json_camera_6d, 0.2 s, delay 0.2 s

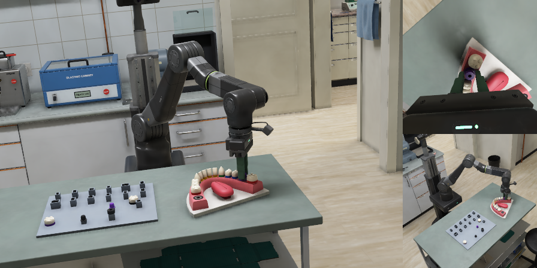R 128 120 1665, 8 95 30, -32 31 -90, 26. Base. Camera 1567, -8 -95 -30
{"arm": {"position": [0.128, 0.120, 1.665], "rotation": [0.946, 0.025, -0.324, -0.315, 0.313, -0.896], "gripper": 0.026}, "base": [0.000, 0.000, 0.000]}

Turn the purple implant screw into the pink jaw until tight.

{"arm": {"position": [0.128, 0.120, 1.665], "rotation": [0.982, -0.028, -0.185, -0.167, 0.317, -0.934], "gripper": 0.026}, "base": [0.000, 0.000, 0.001]}
